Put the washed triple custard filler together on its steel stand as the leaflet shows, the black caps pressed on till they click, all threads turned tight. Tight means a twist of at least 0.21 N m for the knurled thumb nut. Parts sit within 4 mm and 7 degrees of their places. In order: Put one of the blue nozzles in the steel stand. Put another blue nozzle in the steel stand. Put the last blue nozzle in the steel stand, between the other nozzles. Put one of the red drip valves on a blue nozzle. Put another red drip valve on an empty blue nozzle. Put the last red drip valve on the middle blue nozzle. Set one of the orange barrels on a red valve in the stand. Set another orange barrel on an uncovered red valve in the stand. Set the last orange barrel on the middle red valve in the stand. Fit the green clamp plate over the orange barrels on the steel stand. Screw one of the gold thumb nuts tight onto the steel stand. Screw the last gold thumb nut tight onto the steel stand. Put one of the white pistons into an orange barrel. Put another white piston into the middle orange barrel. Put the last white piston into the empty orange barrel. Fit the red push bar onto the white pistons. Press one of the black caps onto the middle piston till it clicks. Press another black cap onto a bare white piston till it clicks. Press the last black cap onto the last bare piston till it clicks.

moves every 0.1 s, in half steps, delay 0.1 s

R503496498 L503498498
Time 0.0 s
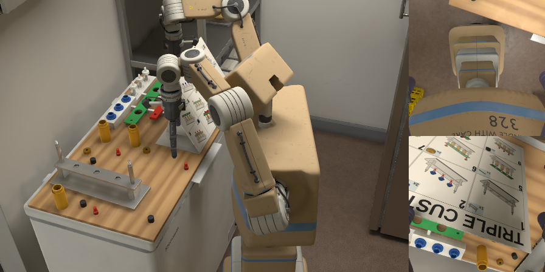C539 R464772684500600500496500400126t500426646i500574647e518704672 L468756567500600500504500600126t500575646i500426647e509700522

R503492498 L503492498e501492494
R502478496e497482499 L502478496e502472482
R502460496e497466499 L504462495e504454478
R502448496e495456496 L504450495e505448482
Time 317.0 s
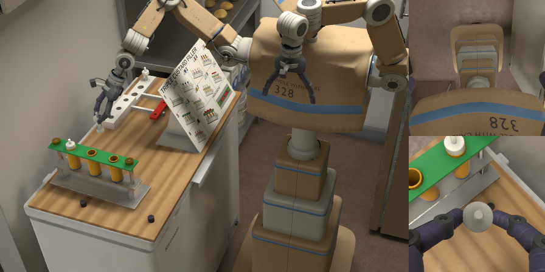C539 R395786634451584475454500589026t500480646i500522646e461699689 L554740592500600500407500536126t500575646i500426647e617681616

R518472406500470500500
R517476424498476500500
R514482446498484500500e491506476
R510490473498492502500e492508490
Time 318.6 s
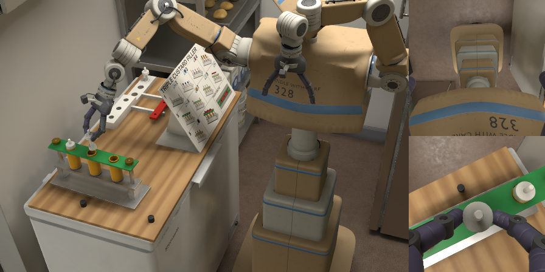C539 R391785611456584468439499579026t500480646i500522646e457703673 L554740592500600500407500536126t500575646i500426647e617681616

hold
hold
hold
R504498501
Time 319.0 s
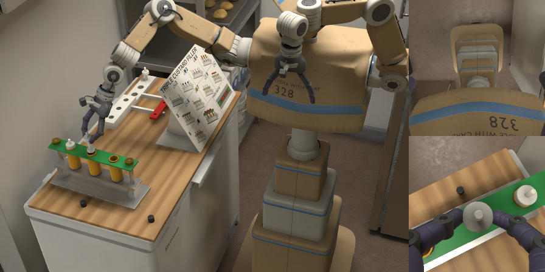C539 R391786610456584467439499579026t500480646i500522646e456704672 L554740592500600500407500536126t500575646i500426647e617681616

R504502501
R504508501
R504516501
R504526501
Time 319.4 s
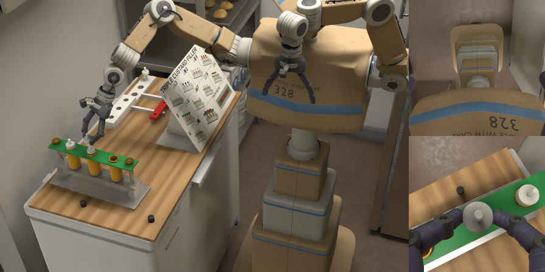C539 R391788610456584467439499579026t500480646i500522646e456705672 L554740592500600500407500536126t500575646i500426647e617681616

R503534503
R503538503
R504536501
R504534501
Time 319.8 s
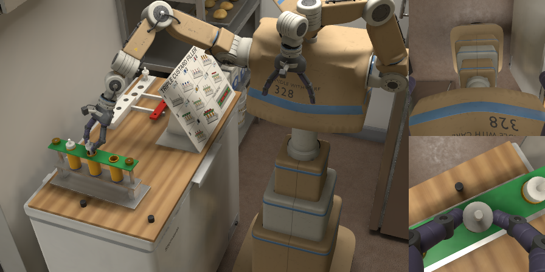C539 R391797610456584467439499579026t500480646i500522646e453709671 L554740592500600500407500536126t500575646i500426647e617681616

R503524503
R503510503
hold
hold
hold
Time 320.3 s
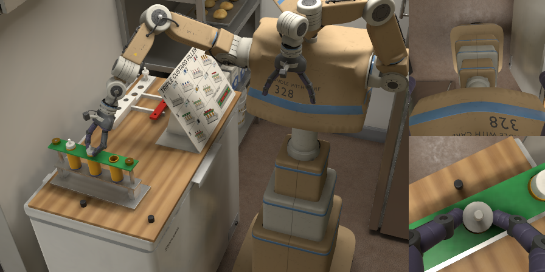C539 R391800610456584467439499579027t500479646i500522646e452711670 L554740592500600500407500536126t500575646i500426647e617681616

Rt500507498i500490497
Rt500499500i500499500
Rt500498500i500502500
Rt500496500i500504500
Rt500494500i500505500
Rt500494500i500505500
Rt500495500i500503500
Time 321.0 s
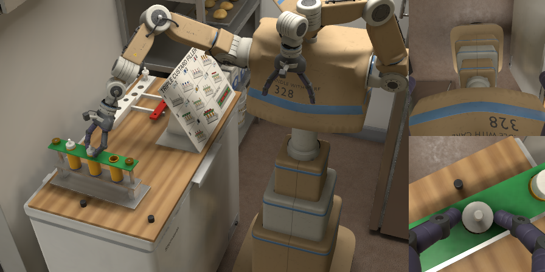C539 R391800610456584467439499579038t500473646i500527646e452711670 L554740592500600500407500536126t500575646i500426647e617681616

Ri500501500
Rt500499500
Rt500501500
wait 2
R504478501t500498500i500502500
R504458501
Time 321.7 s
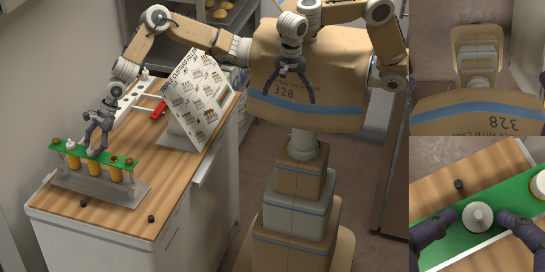C539 R391800610456584467439499579040t500472646i500528646e452710670 L554740592500600500407500536126t500575646i500426647e617681616

R503436503
R503426507500502500500t500499500
R499440524500506500500
R494464546500514500500
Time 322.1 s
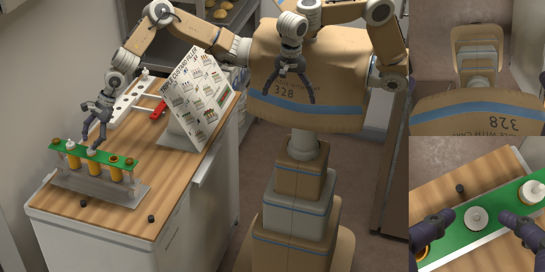C539 R391787611456583467439499580044t500469646i500530646e456704674 L554740592500600500407500536126t500575646i500426647e617681616

R488488573500522500500
R484504595500528500500
R483512605500530500500
R485514605502532500500
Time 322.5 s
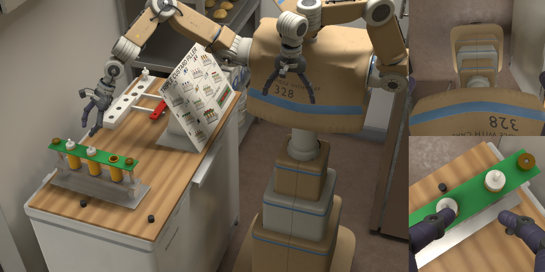C539 R387786627451583475453500588044t500469646i500530646e457703684 L554740592500600500407500536126t500575646i500426647e617681616

R490516604502532500500
R494516605500532500500
R495514605500532500500
R497514606502532500500
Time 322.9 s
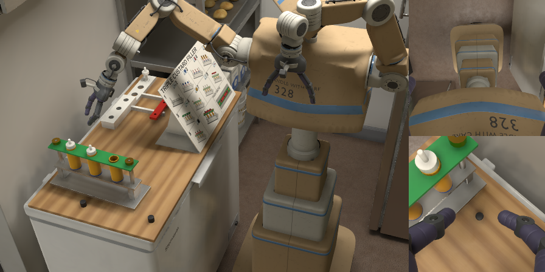C539 R384790649447584486474500597044t500469646i500530646e458704694 L554740592500600500407500536126t500575646i500426647e617681616

R500516604502534500500
R504514605500534500500
R508514606500532500500
R510514606502532500500
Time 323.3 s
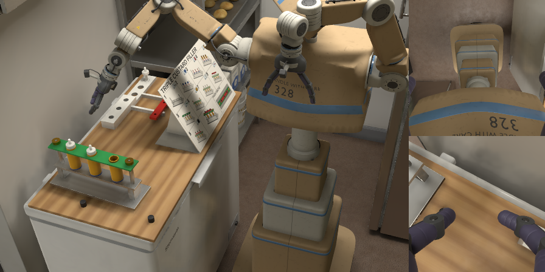C539 R384794671445584499498500600044t500469646i500530646e461704701 L554740592500600500407500536126t500575646i500426647e617681616

R511516609502534500500
R514514605500534500500
R518516604500534500500
R521514603502532500500
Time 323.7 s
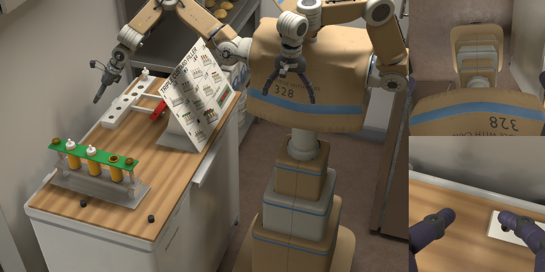C539 R386798694447584512522500598044t500469646i500530646e463705707 L554740592500600500407500536126t500575646i500426647e617681616

R525514604502532500500
R527514602500532500500
R529516601500532500500
R533516601500532500500
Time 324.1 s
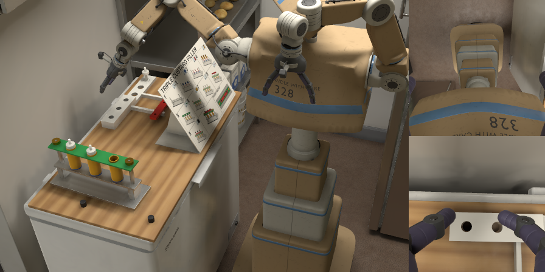C539 R391802715451584524544500590044t500469646i500530646e466706712 L554740592500600500407500536126t500575646i500426647e617681616

R535514602500532500500
R536514600500532500500
R540514599502532498500
R544514598502532500500
